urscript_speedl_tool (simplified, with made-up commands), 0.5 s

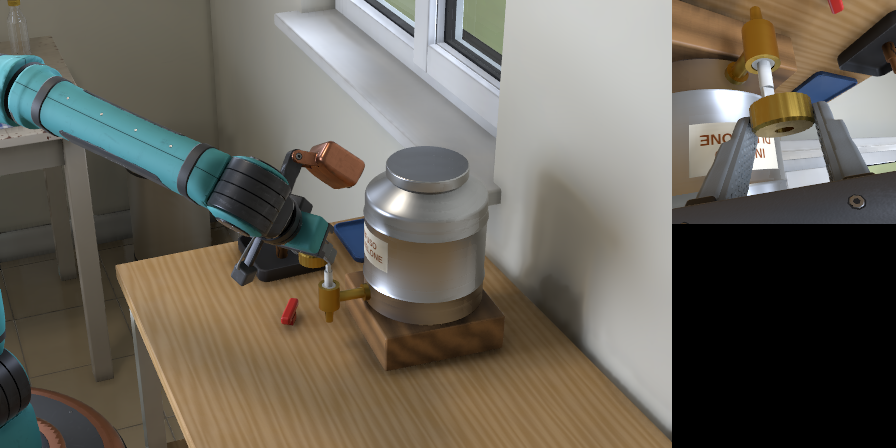R -37 818 1381, 34 71 61, -88 0 48, 43. Camera 1843, 0 49 87, 100 1 0

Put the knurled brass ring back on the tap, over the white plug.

speedl(in_tool([0.021, -0.008, 0.046, -0.01, -0.01, -0.02]), a=5)
rq_move(178)
